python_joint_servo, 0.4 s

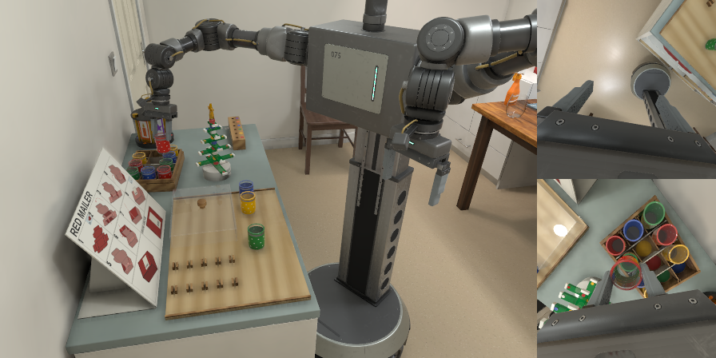R joints 100 79 -109 91 -70 5 79, 460 -588 183, 19 9 -98, 41 -91 -1, 48. L joints 140 50 -126 128 -75 26 150, 408 351 359, 0 0 -100, -19 -98 0, 110. Torso joints 842. Base. Camera 1099 646 801, -59 -62 -52, -72 70 -1
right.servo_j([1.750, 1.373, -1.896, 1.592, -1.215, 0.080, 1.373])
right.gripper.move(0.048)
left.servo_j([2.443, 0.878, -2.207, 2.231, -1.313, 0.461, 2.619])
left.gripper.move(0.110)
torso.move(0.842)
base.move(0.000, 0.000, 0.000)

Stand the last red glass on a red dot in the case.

right.servo_j([1.663, 1.360, -1.879, 1.338, -1.154, 0.070, 1.564])
right.gripper.move(0.043)
left.servo_j([2.442, 0.877, -2.207, 2.229, -1.313, 0.461, 2.617])
